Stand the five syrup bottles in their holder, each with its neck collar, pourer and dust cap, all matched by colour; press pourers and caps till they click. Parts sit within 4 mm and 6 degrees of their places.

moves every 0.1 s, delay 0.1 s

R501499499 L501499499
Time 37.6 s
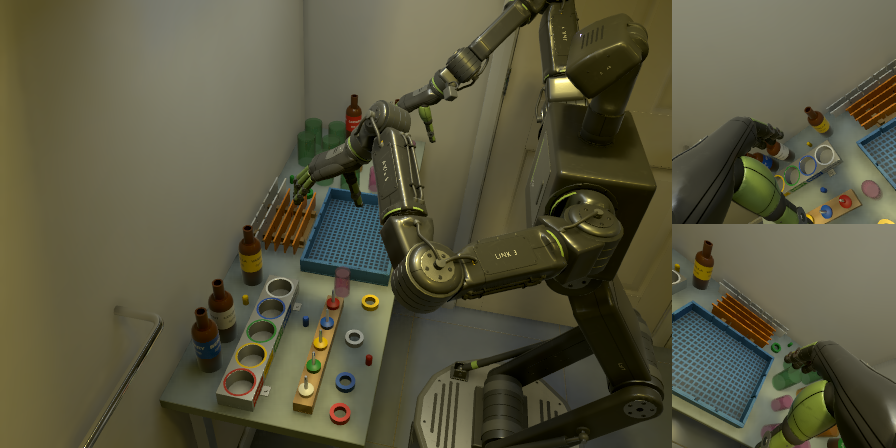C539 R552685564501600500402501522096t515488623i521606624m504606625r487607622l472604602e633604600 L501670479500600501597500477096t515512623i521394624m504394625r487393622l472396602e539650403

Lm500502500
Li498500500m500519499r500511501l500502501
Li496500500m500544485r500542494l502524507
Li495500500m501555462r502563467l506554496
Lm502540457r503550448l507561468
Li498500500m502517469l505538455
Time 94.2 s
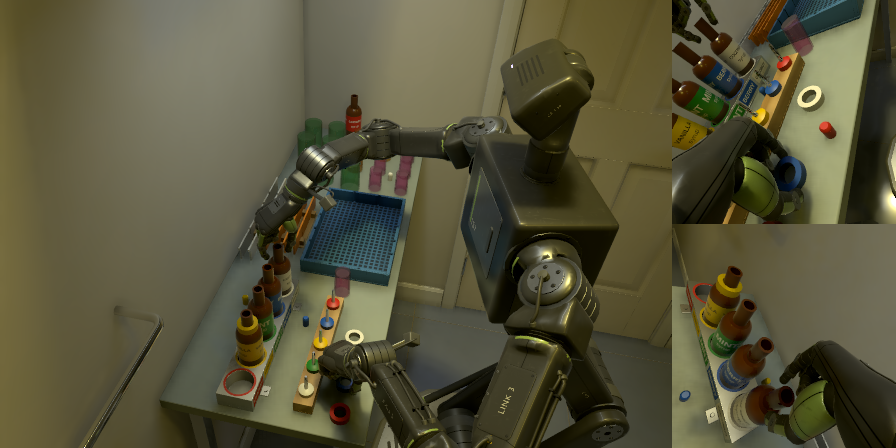C539 R472713486500600500411500454022t515521624i516572626m507543571r490541562l478540556e533685560 L511750427499600500553501415024t515481624i515428625m506457574r490460566l479461559e552686337

Rr500500502 Lt500501500i500501500
Rt500501500r500500502 Lt500494499i500506499m500500499
Ri500500499r500500502l500500502 Lt500488498i501511497m500500497r500500497l500500497
Rm500500501r500500502 Lt501483497i502515496m500500497l501500497
R501497500t500496500i500504500r500499501 L500497500t501485497m500500497r500500497
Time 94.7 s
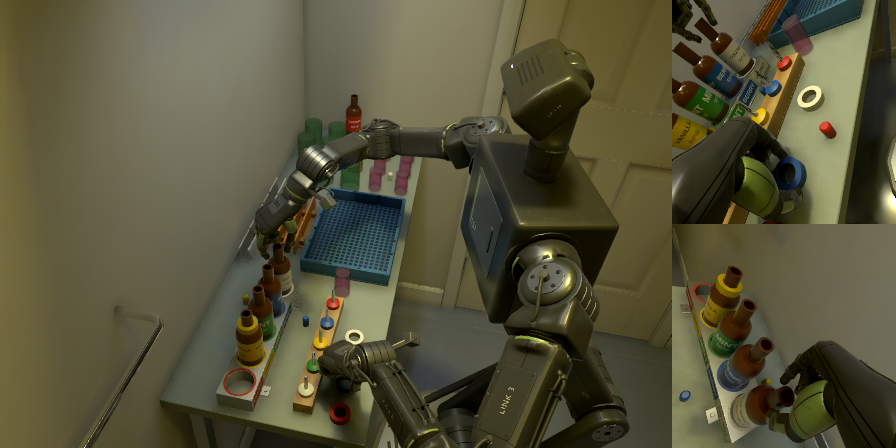C539 R472713486500600500411500454021t515522624i515571625m507544574r490541565l478540558e533685560 L511749427499600500553501415021t515480624i515431625m506457572r490460564l479461558e552686337

R501487500r500499501l501500501 L500487500t502483496i502515496m500500497r500500497l501499498
R501475501 L499475502m500500497l500500498
R503465507500502500500e495488501 L495463506500499500500t502484497m500500497r500500497l500500498
R505460516500505500500 L490455511500498500500m500500497r500500497l500500498
R509460528500510500500l500499500 L484454517500498500500e475484511
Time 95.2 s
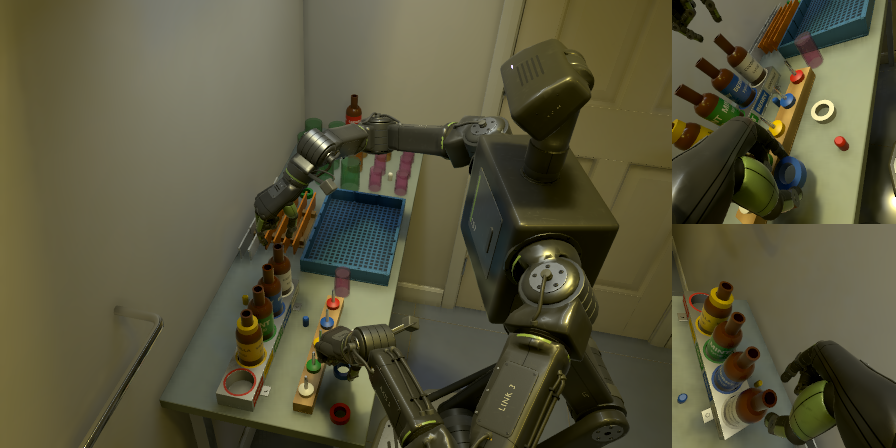C539 R473699489500600500409500458026t515518624i515575626m507544574r490540566l479540559e531680561 L508734429499600501554501416021t515479624i515431625m506457567r490460559l479460554e548681337

R512463537500514500500 L480457521500497500500m500500497r500499498l500499498
R513468544500516501500 L476460524500496500500
R514473547500517502500 L474463526500496500500
R516478549499518502500 L471465528500496500500m500499498r499499499l500499499
R516481550500518502500 L469469529500496500500
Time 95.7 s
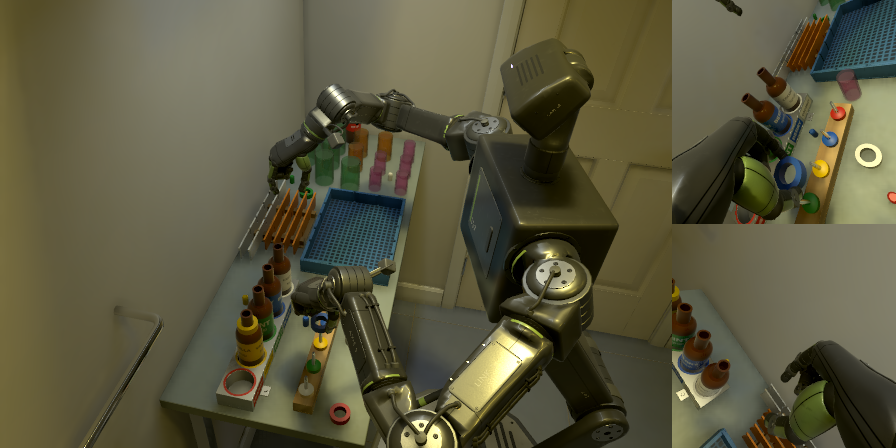C539 R479684510497600500401497484027t515518624i515575626m507544574r490540566l478539559e539671571 L496715441500600501559501419021t515479624i515431625m506457564r490459557l479459552e534675347

R515484551500517502500 L468473530500495500500
R515486551500517502500 L467476530500495501500m500499500r500498499
R516489551501517502500 L465480531500495501500e476486539
R516490551501517502500 L464484531500495501500e479488541
R515492551501517501500 L465491530500495501500e483491540
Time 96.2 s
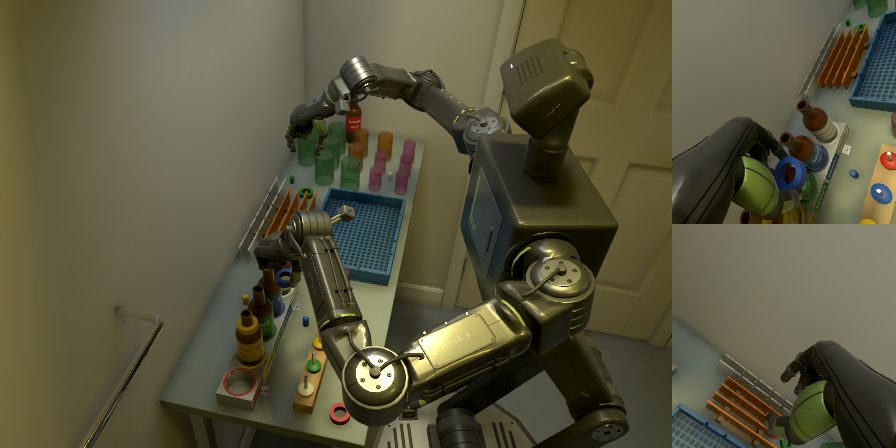C539 R488677542493600502402493520027t515518624i515575626m507544574r490540566l478539559e566661586 L475701461500600500567500426021t515479624i515431625m506455563r490457556l478458551e517667372

R515493551501516501500 L468497527500496501500
R515495552501515501500 L477502519500497501500
R515496552501515502500 L486504511
R515498551501515502500 L493503504
R515499551501515501500
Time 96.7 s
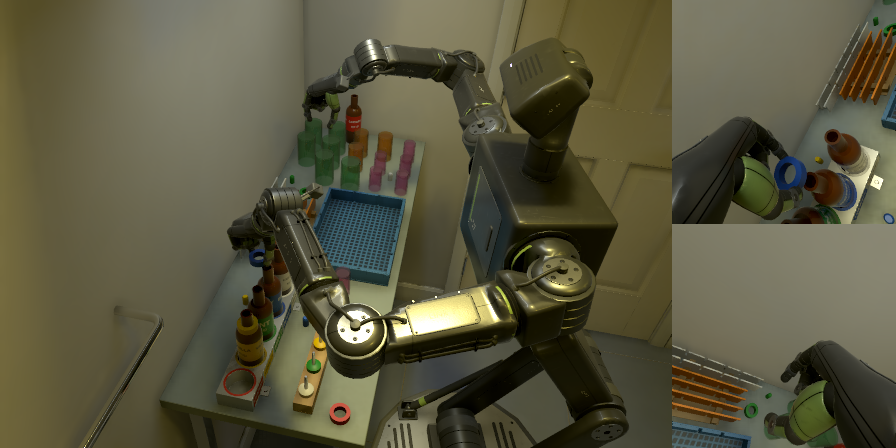C539 R495675569491600505411490545027t515518624i515575626m507544574r490540566l478539559e585651589 L464702471500600500570500429021t515479624i515431625m506455563r490457556l478458551e513665384

R515500552501514501500
R515502552502514502500
R514504552502514502500
R514505552501513501500e513494497
R514506552502512501500e509498498
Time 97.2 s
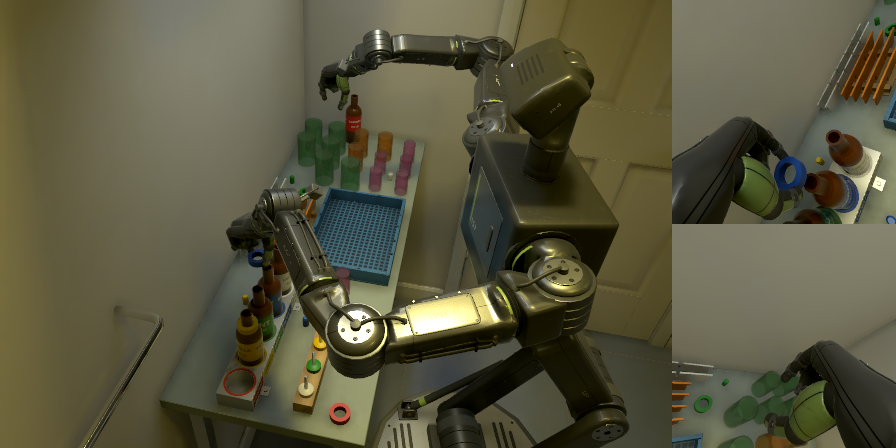C539 R503677601491599509429488569027t515518624i515575626m507544574r490540566l478539559e602641586 L463702471499600500570500429021t515479624i515431625m506455563r490457556l478458551e513665385

R514508551502512501500
R514510550502512501500
R514510550502511501500
R513512550502511501500
R513514550503511501500 L501499499
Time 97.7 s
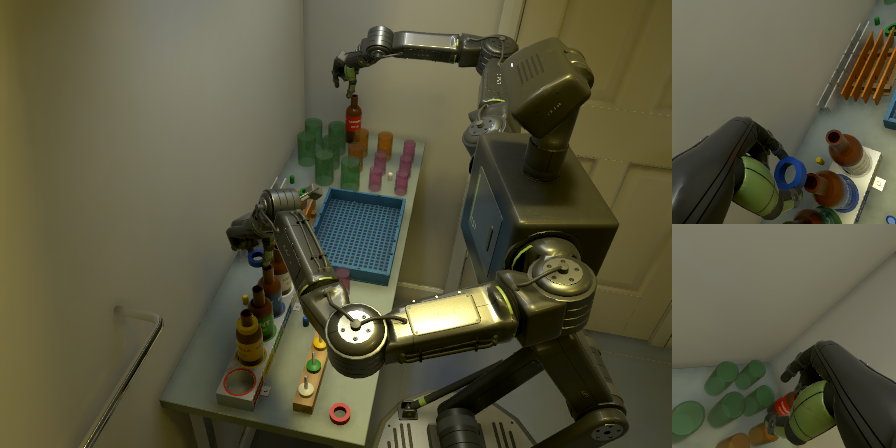C539 R510683627491599513444485581027t515518624i515575626m507544574r490540566l478539559e604640586 L463702471499600500570500429021t515479624i515431625m506455563r490457556l478458551e513666384

R513517549503510501500
R512518547503510501500e488511504
R512521546503509501500e484513505
R511523545503509501500e482514504
R511524542502509501500
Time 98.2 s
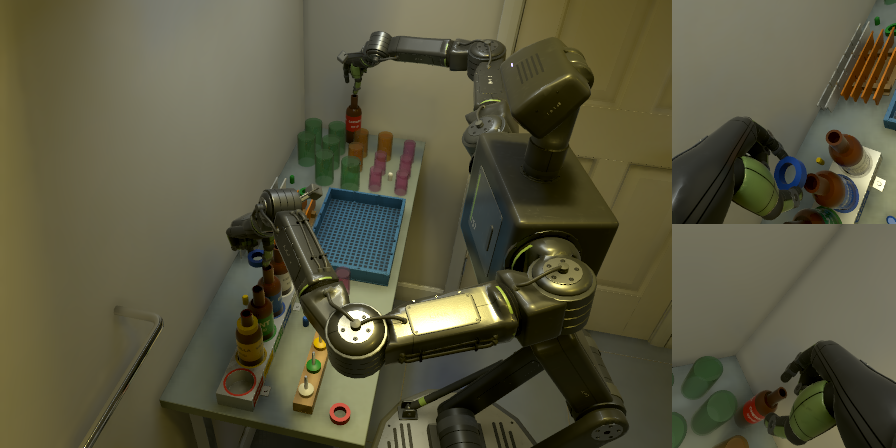C539 R517695658493598519462480590027t515518624i515575626m507544574r490540566l478539559e596645588 L463702471499600500570500429021t515479624i515431625m506455563r490457556l478458551e513666384

R509524536501508501500
R507520526501506500500
R504513515501503500500
R502506506500501500500
R502500500500501500500
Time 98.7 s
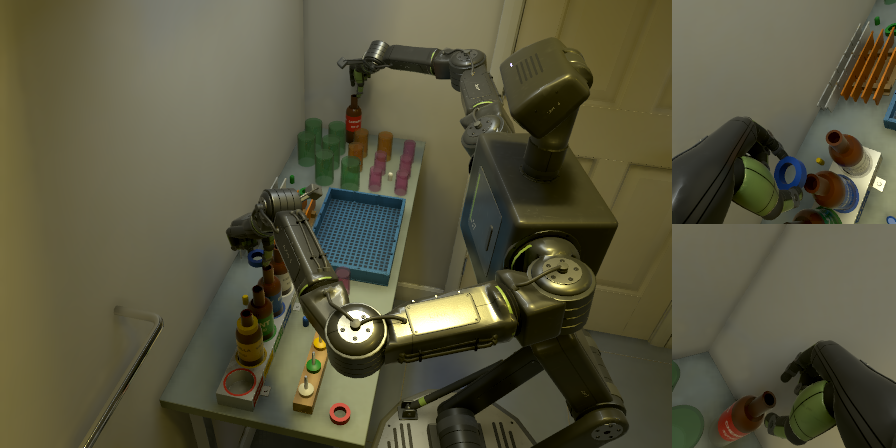C539 R520705672494598520471480593027t515518624i515575626m507544574r490540566l478539559e588651589 L463702471499600500570500429021t515479624i515431625m506455563r490457556l478458551e513666384

R501498498
hold
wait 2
R500499498
L502499498
hold
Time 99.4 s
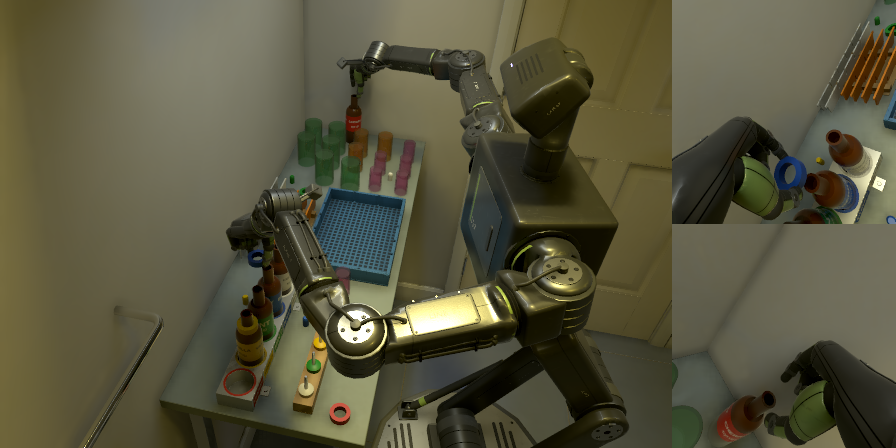C539 R520705671494598520471479594027t515518624i515575626m507544574r490540566l478539559e588651589 L463702471499600500570500429021t515479624i515431625m506455563r490457556l478458551e513666384

hold
hold
L508503499500500499500
L515507499
L513508498
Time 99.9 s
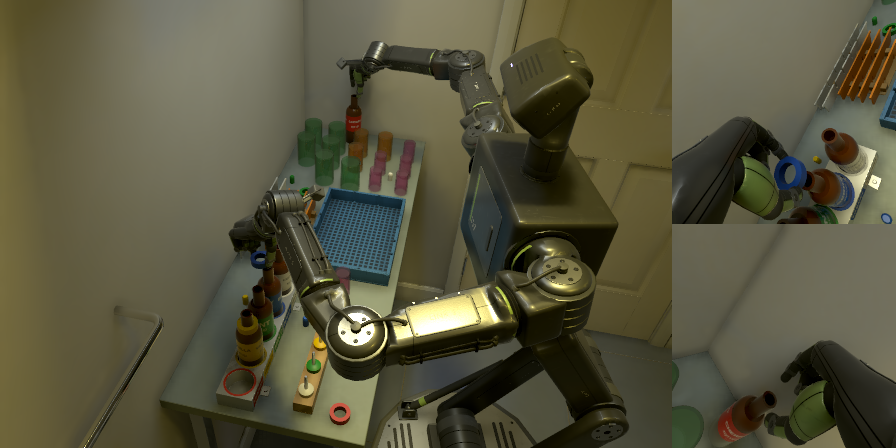C539 R520705671494598520471479594027t515518624i515575626m507544574r490540566l478539559e588651589 L466704470500600500570500429021t515479624i515431625m506455563r490457556l478458551e513667383

L507507499
R501498498 L503505499
L501504499
L501504499
L501503499
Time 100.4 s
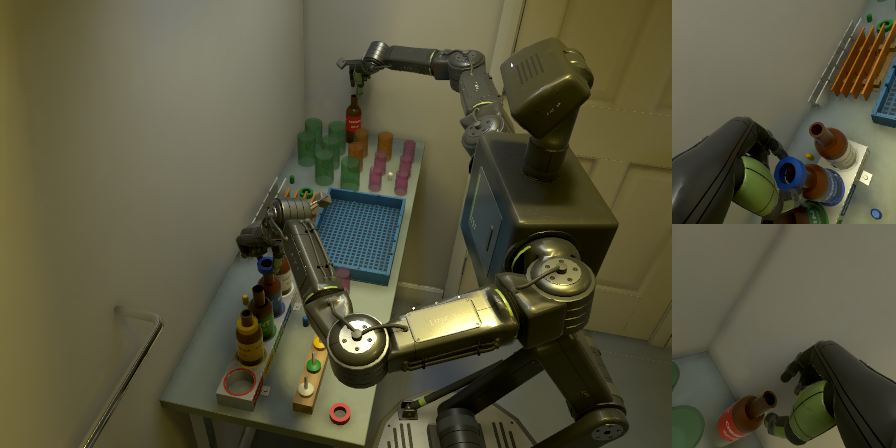C539 R520705671494598520471479594027t515518624i515575626m507544574r490540566l478539559e588651589 L468707470500600500570500429021t515479624i515431625m506455563r490457556l478458551e514669382

L501501499
hold
hold
L501504499
L502510499
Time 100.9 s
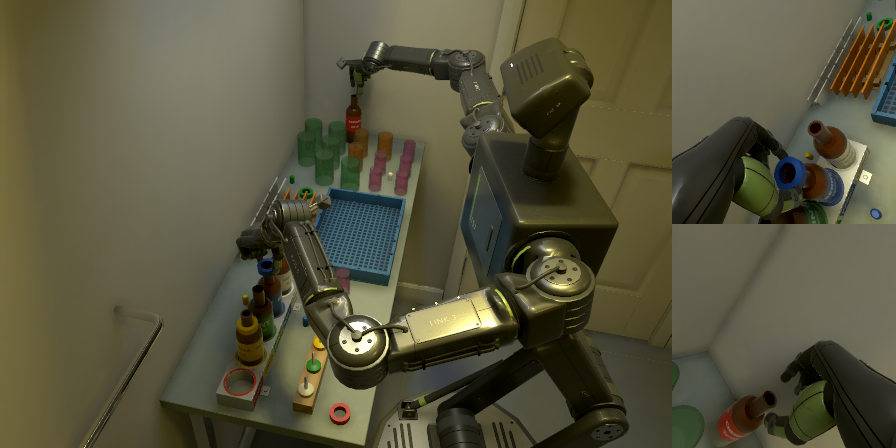C539 R520705671494598520471479594027t515518624i515575626m507544574r490540566l478539559e588651589 L468708470500600500570500429021t515479624i515431625m506455563r490457556l478458551e514669382

L501515499
L501516499
L501514499
L501509499
L501504499
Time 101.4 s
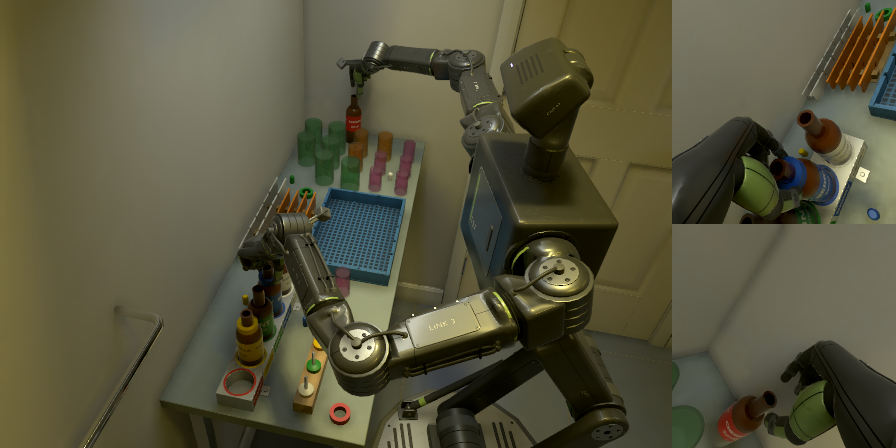C539 R520705671494598520471479594027t515518624i515575626m507544574r490540566l478539559e588651589 L468717470500600500570500429022t515479624i515431625m506455563r490457556l478458551e515674382

L501501499
hold
hold
R500504500t500505500i500494500 L501500499t501492499i501507499
R500510501500500501500 L502499499t500499500i500500501
R500515501t500505500i500494500 Lt500502500i500498500
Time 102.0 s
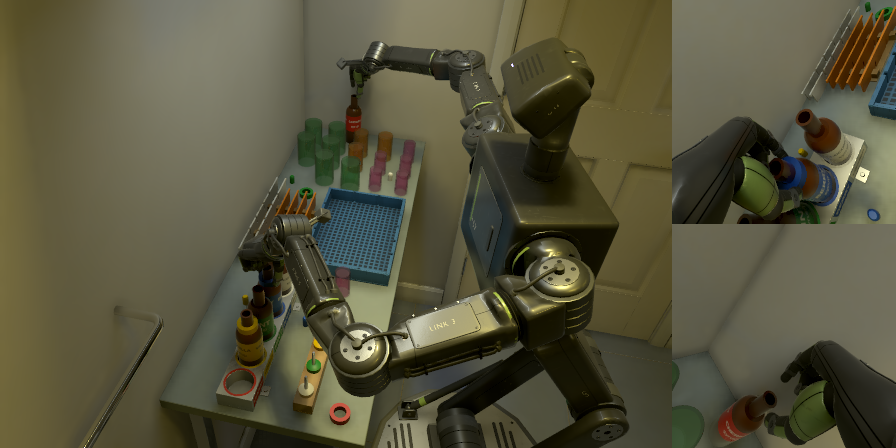C539 R520706671494598520471479594023t515520624i515572626m507544574r490540566l478539559e587652589 L468717470500600500570500429022t515480624i515430625m506455563r490457556l478458551e515674382

R500516500t500504500i500493500 Lt500504500i500496500
R500513499501500501500t500504500i500493500 Lt500508500i500491500m500501503r500501502l500501501
R501508499t500504500i500493500 Li500491500m500501506r500502504l500502504
R502503498t500505500i501493500 Lt500503500i500494500r500501503l500501503
Rt500505500i500498499 Li500498500m500500506r500501506l501501506
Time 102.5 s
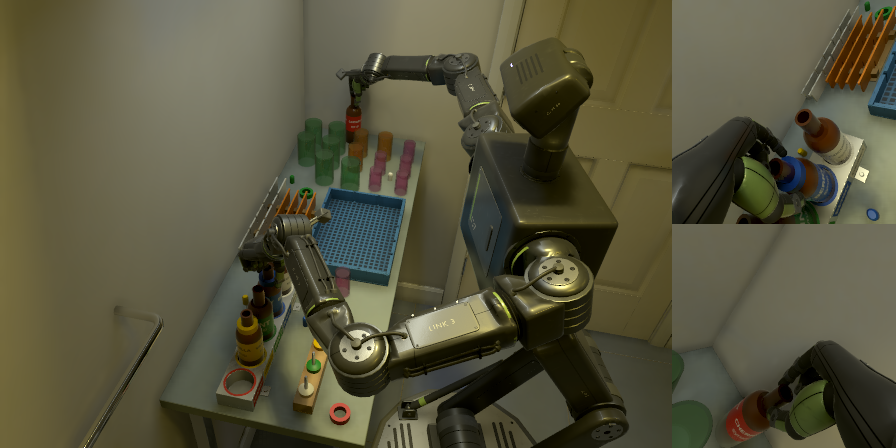C539 R519714672493598520472478593012t515526625i515563626m507544574r490540566l478539559e585653589 L468717470500600500570500429034t515487624i515420626m506456567r490459559l478460554e515674382

Rt500504499i501494498 Lm500499505
Rt501510497i502487496m500500497r500500498l500501498 Lm500500504r500501505l501501504
Rt501515495i503481494r500500497l501500497 Lm500500505r500500502
Rt501517495i503481494m500500497r500500497l501501497 Lm500500505r500500502
Rt501518495m500500497r500500497l501501498 Lm500500506
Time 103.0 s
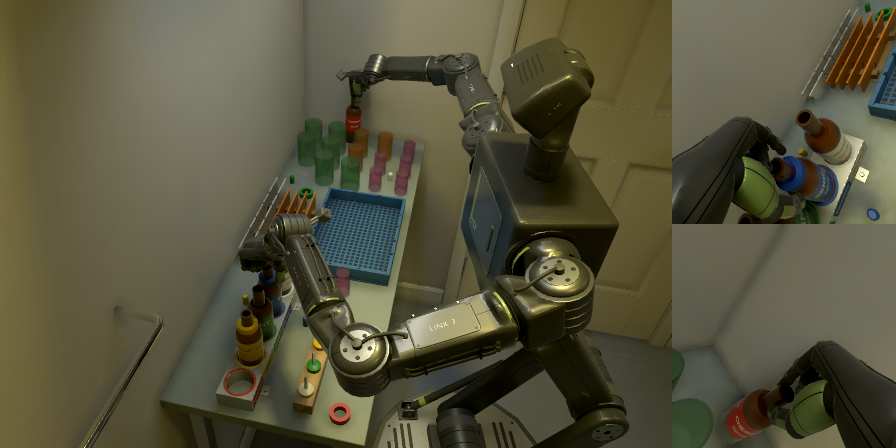C539 R520714672493598520472478593010t515528624i516561626m507544572r490540565l479539558e585653589 L468716470500600500570500429034t515487624i515419626m506456571r490460565l479461559e515674382

Rm500500497r500500497l501501498 Lm500500506
Rm500500497r500500497l500500498
R500498499m500500497r500500497l500500498 L501501499t500504500i500496500
R500488499 L501491499
R501476499m500500497r500501497l500501498 L501479498e497486501
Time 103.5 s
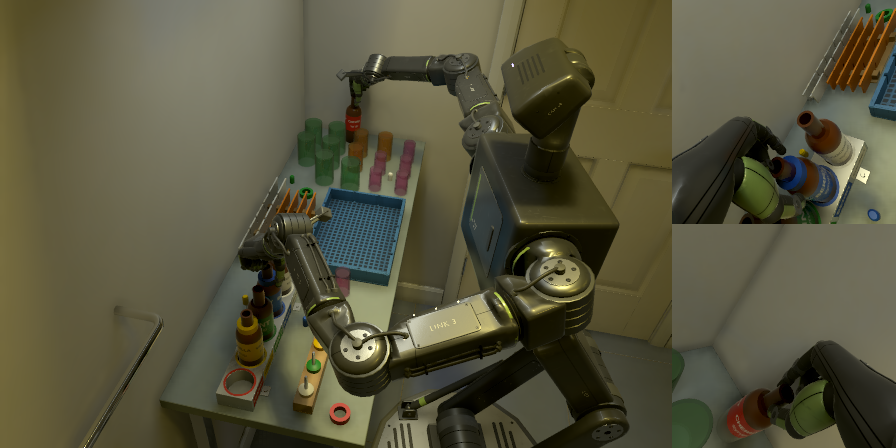C539 R519714672493598520472478593010t515528624i516561626m507544568r490540560l479540554e585653589 L468715470500600500570500429035t515488624i515419626m506457576r490460566l479461559e515674382

R502462499500500500500 L503467496m500500498
R502453496t502518495m500500497l500501498 L508465489t500501500m500500497
R500449489500498500500r499501499 L518475476m500500497
R497450480500495500500e512495499 L526488463500499500500m500500498
R493457467500492501500m500501499r500501499 L530501457
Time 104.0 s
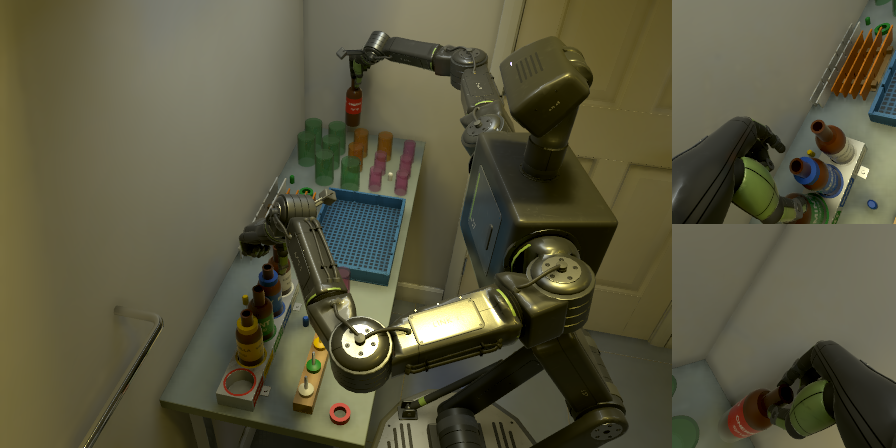C539 R519694671493598520470479593010t515527624i516560626m507544564r490541557l478541551e590649589 L472702465500600500570500429040t515491624i515416626m506456575r490460566l479461559e515667376

R490466457500490501500 L531512456
R489473452500488500500 L531518456e526508458
R488478451499487500500r499502499 L529521457e530507458
R487482450499487500500 L528523459
R487485448499487500500 L528524459
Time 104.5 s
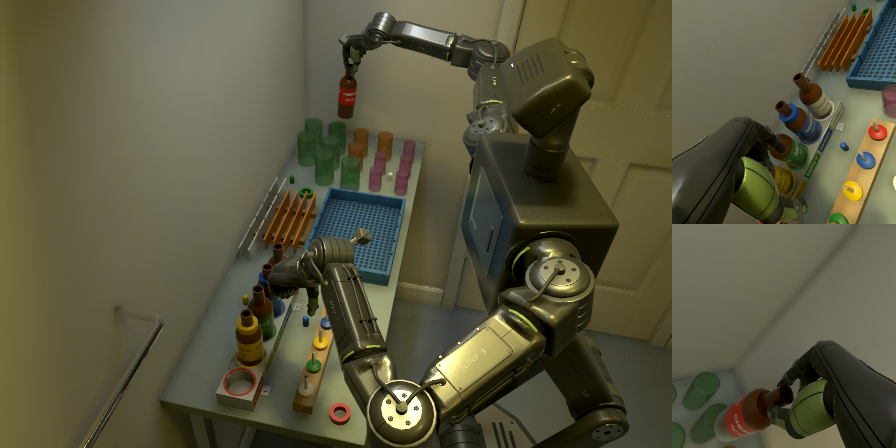C539 R513677648489598519453478585010t516527624i516560626m507545563r490542556l478541551e600644587 L487708442500600500571500430040t515491624i515416626m506457574r490460566l479461559e529670352

R487485447499486500500 L527526459
R488486447499486500500e505500499 L525528460500499499500
R487487447499487501500e503503500 L524531461
R487488447499487501500e498503501 L523533463
R487489447500487500500 L519536468
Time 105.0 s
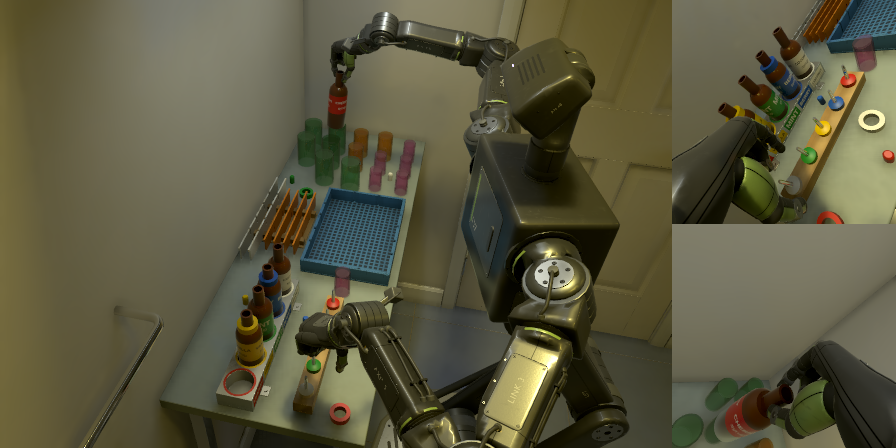C539 R506670619485598515433479571010t516527624i516560626m507545563r489543556l478541551e605642586 L501724420501600500572500430040t515491624i515416626m506457574r490460566l479461559e551674333

R487490447500487500500 L515537474
R487491447499486500500 L509530484
R487491447499486500500 L504521493
R487491447500487500500 L501510498
R487492447500487500500 L500503499
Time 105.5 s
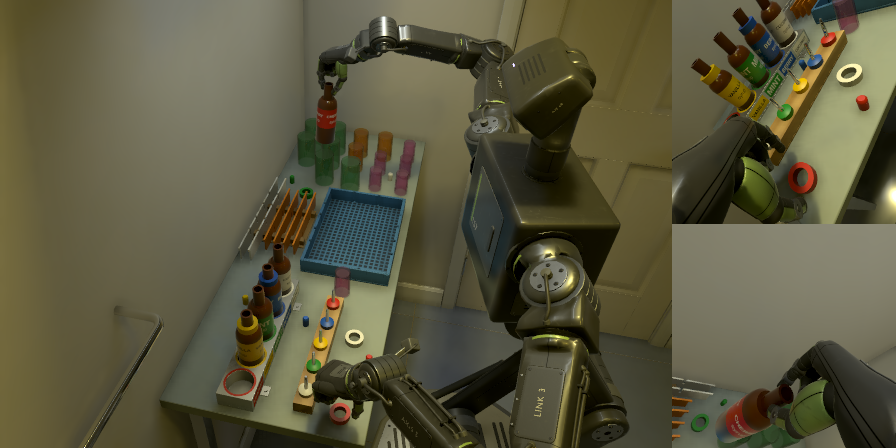C539 R498665587481598510416479549010t516527624i516560626m507545563r489543556l478541551e597645588 L508742408501600500572499430040t515491624i515416626m506457574r490460566l479461559e564675328

R487492446499487500500
R487492446499487500500
R488492446500487500500
R488492446500487500500
R488493446500488500500
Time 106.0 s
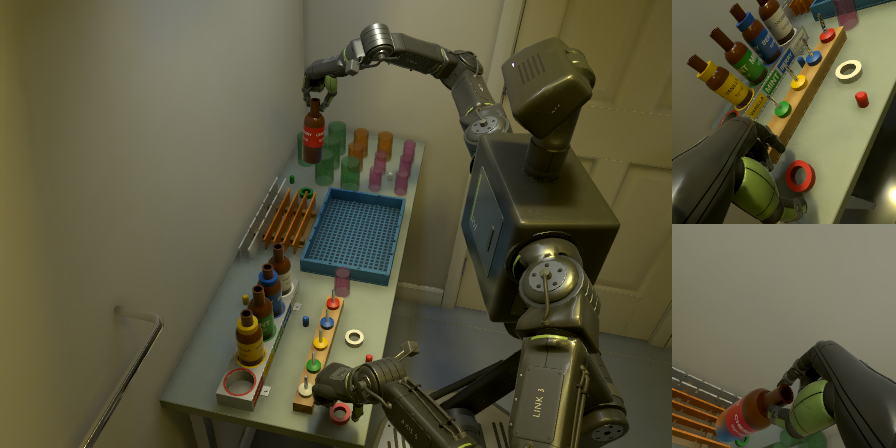C539 R491662560480598506407479529010t516527624i516560626m507545563r489543556l478541551e581653589 L508742408501600500572499430040t515491624i515416626m506457574r490460566l479461559e563675328

R488494445500488500500e447517487
R488493446500487500500
R488493446500487500500
R488494446499488500500
R489495446499488500500
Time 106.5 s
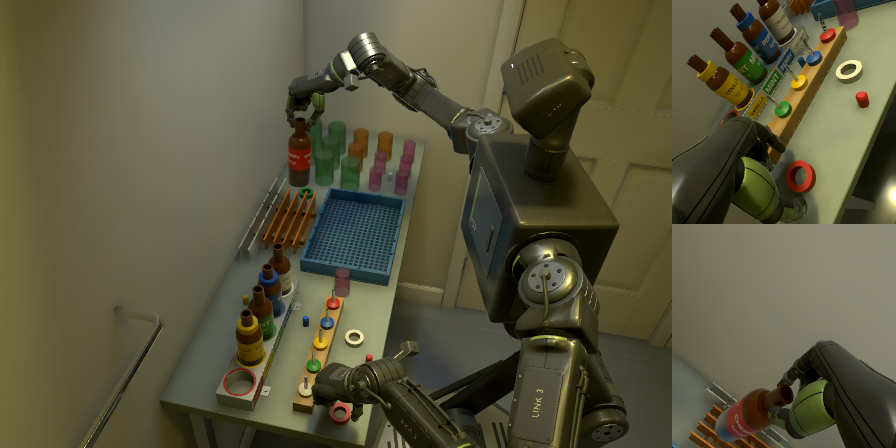C539 R483659531479598501402479506010t516527624i516560626m507545563r489543556l478541551e551661580 L508742408501600500572499430040t515491624i515416626m506457574r490460566l479461559e563676328

R489496446500487500500
R489496447500487500500
R489496447500488500500
R489496447500488501500
R489497446499488501500
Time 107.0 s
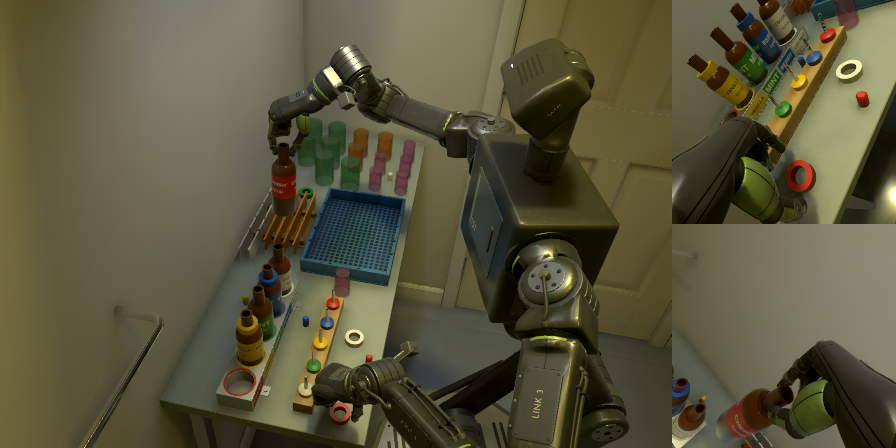C539 R476657501480598496404480483010t516527624i516560626m507545563r489543556l478541551e529661564 L508742408501600500572499430040t515491624i515416626m506457574r490460566l479461559e564676328

R489498447499488500500e474499463
R489499447500488501500e476501461
R489500447500488501500
R489501448499488500500
R489501448499488500500
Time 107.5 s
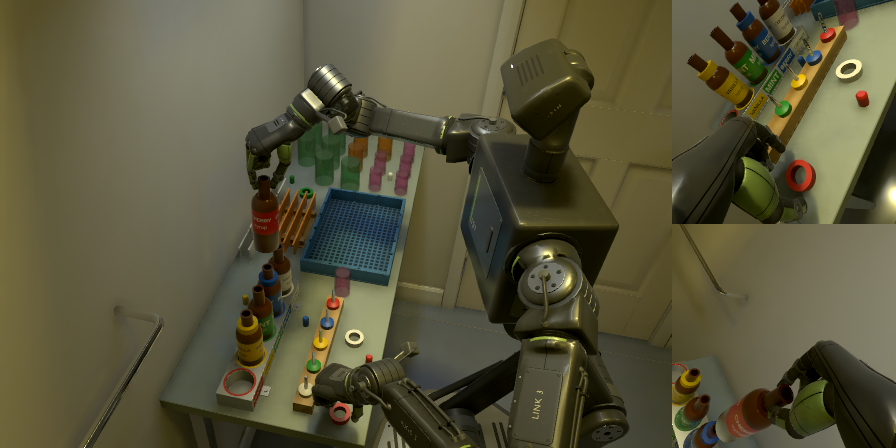C539 R469657470481598492410480461010t516527624i516560626m507545563r489543556l478541551e515660544 L508742408501600500572499430040t515491624i515416626m506457574r490460566l479461559e564676328

R489503448500488501500
R490506449500489501500
R490509449499489501500
R489512450499489501500e494495466
R490518453499490501500e496490473
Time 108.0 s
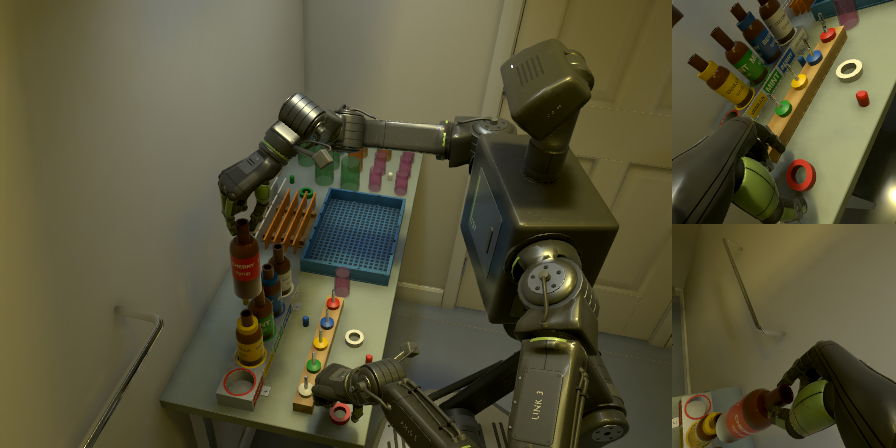C539 R461662438484598487422480440010t516527624i516560626m507545563r489543556l478541551e508657519 L508742408501600500572499430040t515491624i515416626m506457574r490460566l479461559e564676328

R491524458499491501500e498498474
R493534470499493501500
R496546482499496500500
R498548493499498500500
R500545499
